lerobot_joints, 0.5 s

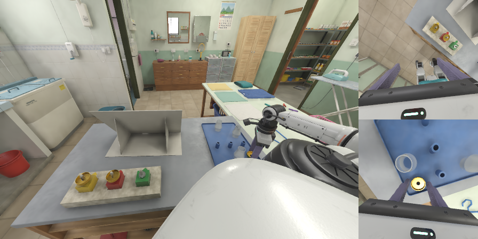R joints 100 137 -107 104 -100 82 -45, 81 -638 26, 0 0 -100, 23 -97 0, 61. L joints 141 23 -112 83 -45 97 -126, 426 112 392, 0 0 -100, 0 -100 0, 128. Torso joints 371. Base. Head -52 34. Camera 125 -69 538, 51 -65 -57, -78 -62 0
{"right_j1.pos": 100.4, "right_j2.pos": 137.2, "right_j3.pos": -107.5, "right_j4.pos": 103.5, "right_j5.pos": -99.8, "right_j6.pos": 82.0, "right_j7.pos": -44.9, "right_grip.pos": 47, "left_j1.pos": 140.7, "left_j2.pos": 22.7, "left_j3.pos": -111.7, "left_j4.pos": 83.1, "left_j5.pos": -44.8, "left_j6.pos": 97.4, "left_j7.pos": -125.7, "left_grip.pos": 100, "t1.pos": 370.9, "forward.pos": 0.0, "left.pos": 0.0, "turn_left.pos": 0.0, "pan.pos": -51.6, "tilt.pos": 34.4}

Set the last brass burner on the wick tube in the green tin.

{"right_j1.pos": 100.3, "right_j2.pos": 137.1, "right_j3.pos": -107.7, "right_j4.pos": 103.5, "right_j5.pos": -99.8, "right_j6.pos": 81.6, "right_j7.pos": -44.9, "right_grip.pos": 30, "left_j1.pos": 140.7, "left_j2.pos": 22.7, "left_j3.pos": -111.7, "left_j4.pos": 83.1, "left_j5.pos": -44.8, "left_j6.pos": 97.4, "left_j7.pos": -125.7, "left_grip.pos": 100, "t1.pos": 370.6, "forward.pos": 0.0, "left.pos": 0.0, "turn_left.pos": 0.0, "pan.pos": -51.5, "tilt.pos": 34.4}
